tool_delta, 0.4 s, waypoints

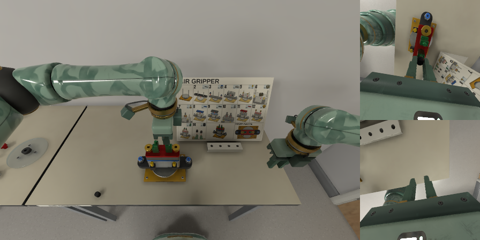R 321 451 207, 0 100 0, 100 0 1, 23. L -42 365 254, 0 100 1, 0 -1 100, 16. Base. Head 0 48. Camera 593, 0 74 67, 100 0 0

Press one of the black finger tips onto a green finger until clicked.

R500500500 L501502505500501500484
